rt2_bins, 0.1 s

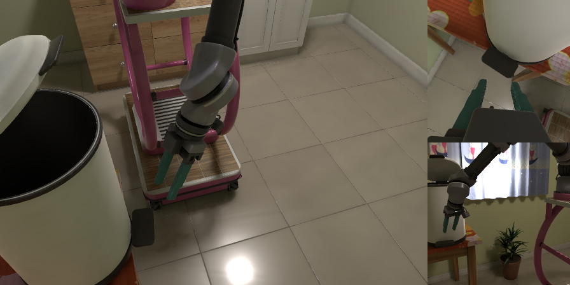R 902 -199 886, 16 -44 -88, -94 -33 -1, 40. Camera 1344 -248 1471, -66 23 -72, 31 95 2

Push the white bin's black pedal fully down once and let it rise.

0 125 136 132 128 128 128 0
